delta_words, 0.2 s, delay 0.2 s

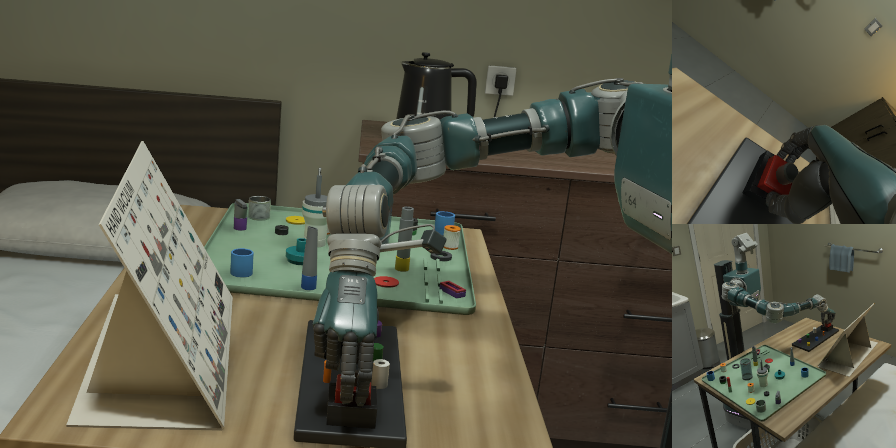R 64 552 1069, 0 100 0, -5 0 -100, 42, tips 15 17 124, 24 75 126, 6 75 126, -10 43 56, -22 41 51. Base. Camera 615, 2 31 95, 100 -7 0

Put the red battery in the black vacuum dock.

R right 0 open 15t500494500i500508500m500508500r500498505l500498505 B500500500
